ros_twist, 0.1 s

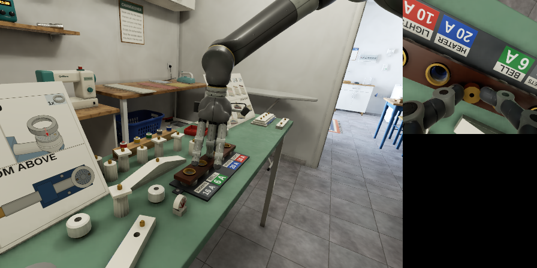R 607 388 64, 0 0 -100, -62 79 0, 19, tips 0 -20 176, 30 126 155, 0 23 176, -30 126 156. Base. Camera 189 841 340, 68 -65 -34, -67 -74 7

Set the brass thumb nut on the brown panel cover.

twist: {linear: {x: -0.005, y: -0.002, z: 0.003}, angular: {x: 0.01, y: 0.00, z: -2.00}}
gripper: {position: 0.005}
thumb: {thumb_x: 0.000, thumb_y: 0.000, thumb_z: 0.000}
index: {index_x: 0.000, index_y: 0.000, index_z: 0.000}
middle: {middle_x: 0.000, middle_y: 0.000, middle_z: 0.000}
ring: {ring_x: 0.000, ring_y: 0.000, ring_z: 0.000}
cmd_vel: {linear: {x: 0.000, y: 0.000}, angular: {z: 0.00}}
